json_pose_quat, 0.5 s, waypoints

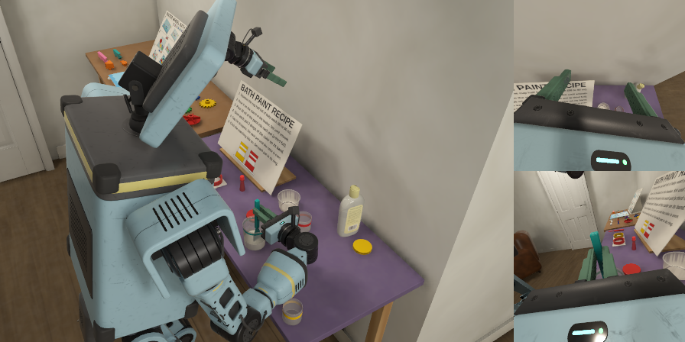R 361 79 167, -18 98 0, 98 18 0, 13. L 553 309 487, 80 -16 -58, -20 -98 0, 98. Base. Camera -165 -832 1127, 39 69 -61, 87 -49 0
{"right": {"position": [0.361, 0.079, 0.167], "rotation": [0.542, -0.453, -0.545, -0.452], "gripper": 0.013}, "left": {"position": [0.553, 0.309, 0.487], "rotation": [0.045, 0.884, -0.091, 0.455], "gripper": 0.098}, "base": [0.000, 0.000, 0.000]}

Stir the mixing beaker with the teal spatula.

{"right": {"position": [0.359, 0.108, 0.168], "rotation": [0.543, -0.452, -0.544, -0.452], "gripper": 0.000}, "left": {"position": [0.552, 0.310, 0.487]}}
